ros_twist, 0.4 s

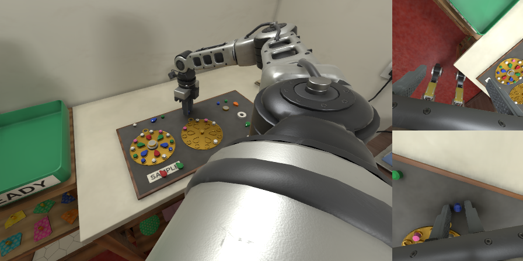R 394 -543 808, 0 0 -100, 0 -100 0, 26. L 462 -13 1089, 0 0 -100, 0 -100 0, 110. Base. Head -60 45. Camera 81 -70 1253, 35 -61 -71, -87 -50 0

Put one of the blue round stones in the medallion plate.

right_twist: {linear: {x: -0.001, y: 0.001, z: -0.002}, angular: {x: 0.00, y: 0.00, z: 0.00}}
right_gripper: {position: 0.000}
left_twist: {linear: {x: 0.000, y: 0.000, z: 0.000}, angular: {x: 0.00, y: 0.00, z: 0.00}}
left_gripper: {position: 0.110}
cmd_vel: {linear: {x: 0.000, y: 0.000}, angular: {z: 0.000}}
head: {pan: 0.00, tilt: 0.00}
